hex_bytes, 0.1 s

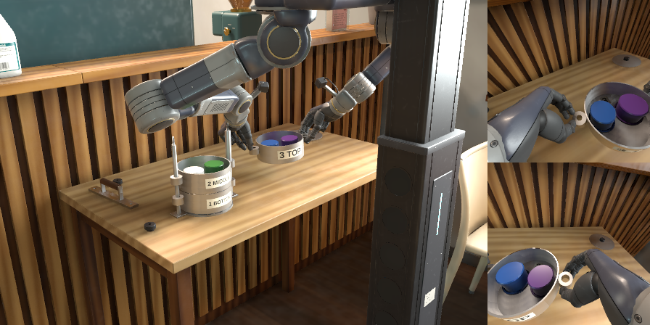R 181 473 1516, -49 87 -10, -23 -2 97, 23, tips 15 28 124, 24 66 126, 6 65 124, -10 43 56, -22 41 51. L 0 469 1433, 38 89 25, 55 0 -84, 8, tips 15 -36 122, 23 -60 124, 6 -58 123, -10 -43 56, -22 -42 51. Base. Camera 579, -1 34 94, 100 2 0

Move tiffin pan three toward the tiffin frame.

800800800800800800EB7800800800800800800800800800800800800800800800800800800800800800FDD8008008008017ED8037FD8317F3800800800800800800800800800
